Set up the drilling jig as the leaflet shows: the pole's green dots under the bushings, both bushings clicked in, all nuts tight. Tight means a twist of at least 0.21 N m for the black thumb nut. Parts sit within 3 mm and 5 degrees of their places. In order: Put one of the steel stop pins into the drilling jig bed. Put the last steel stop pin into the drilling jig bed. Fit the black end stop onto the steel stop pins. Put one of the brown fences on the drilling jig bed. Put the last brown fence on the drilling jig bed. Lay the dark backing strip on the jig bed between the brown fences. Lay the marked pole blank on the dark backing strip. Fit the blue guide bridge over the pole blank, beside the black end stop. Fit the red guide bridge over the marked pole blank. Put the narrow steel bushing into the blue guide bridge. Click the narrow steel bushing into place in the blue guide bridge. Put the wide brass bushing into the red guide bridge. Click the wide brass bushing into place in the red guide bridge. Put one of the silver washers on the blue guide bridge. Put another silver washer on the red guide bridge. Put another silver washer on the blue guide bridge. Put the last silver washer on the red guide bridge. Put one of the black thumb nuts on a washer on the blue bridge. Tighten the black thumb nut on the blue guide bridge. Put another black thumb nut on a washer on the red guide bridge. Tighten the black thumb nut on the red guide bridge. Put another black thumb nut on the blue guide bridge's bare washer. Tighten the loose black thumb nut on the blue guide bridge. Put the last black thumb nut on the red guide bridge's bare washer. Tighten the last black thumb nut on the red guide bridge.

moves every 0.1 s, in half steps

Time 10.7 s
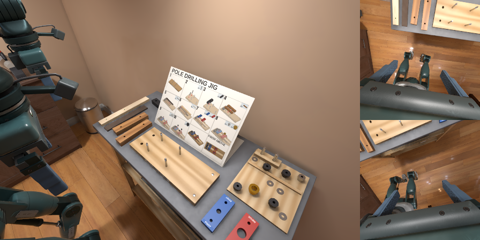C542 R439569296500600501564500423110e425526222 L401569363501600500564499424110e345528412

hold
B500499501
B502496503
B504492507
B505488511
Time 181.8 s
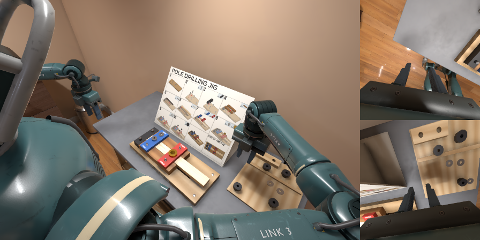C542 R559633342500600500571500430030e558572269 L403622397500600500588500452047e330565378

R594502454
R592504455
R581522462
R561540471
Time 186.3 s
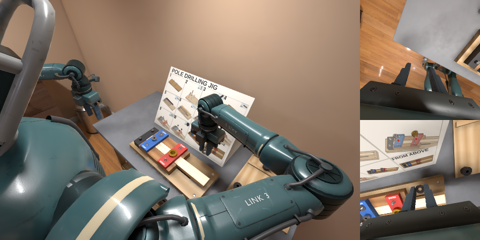C542 R519633354500600500571500429021e555574286 L403622397500600500588500452047e330565378

R410480535
R412482535
R418484534
R442504524
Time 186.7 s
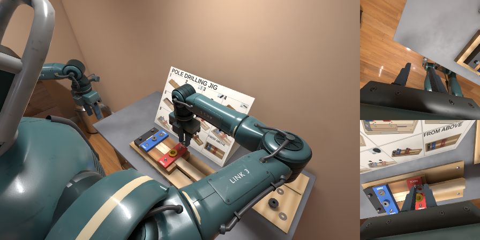C542 R500630362500600500571500429021e548573302 L403622397500600500588500452047e330565378

R466522513
R485520506
hold
hold
hold
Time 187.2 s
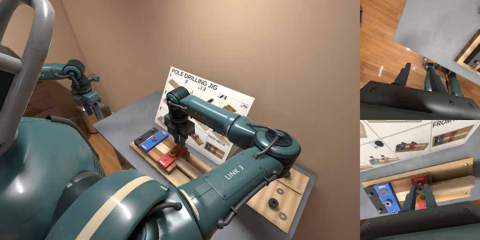C542 R498633363499600500571501429021e545575306 L403622397500600500588500452047e330565378

hold
R500500500500502500500
hold
R500500500500500500500
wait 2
R500512500
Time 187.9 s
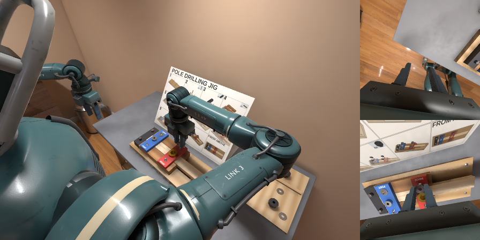C542 R498633363499600500570501429021e545575306 L403622397500600500588500452047e330565378

R502522500
R502520500
R500512502
R500510500
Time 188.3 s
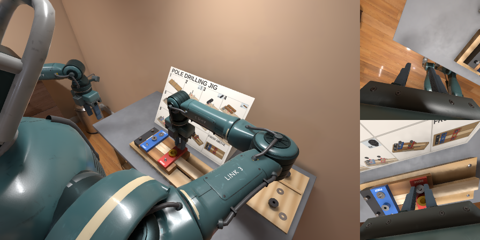C542 R498637363499600500570501429021e545577306 L403622397500600500588500452047e330565378

R500508500
R500506500
hold
hold
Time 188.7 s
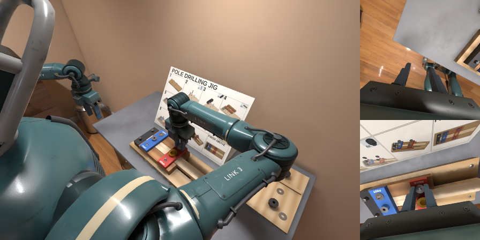C542 R498638363500600500570501429021e545577306 L403622397500600500588500452047e330565378

hold
R500504500
R500508500
R500508500
hold
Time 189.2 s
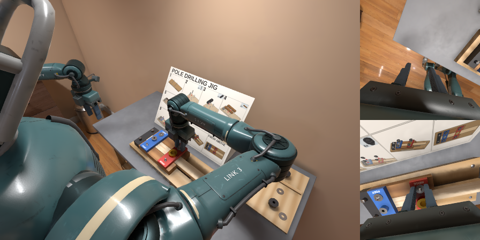C542 R498640363500600500570501429021e545578306 L403622397500600500588500452047e330565378

hold
R500500500500500498512
hold
R500500500500500500500
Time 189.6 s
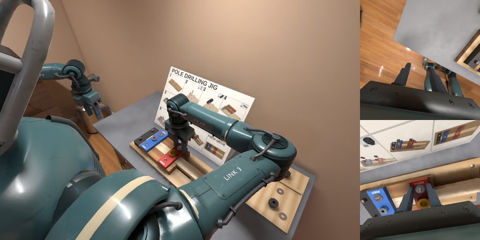C542 R498640363500600500570500429033e545578306 L403622397500600500588500452047e330565378

hold
hold
hold
R502472498
R511448496500500500505
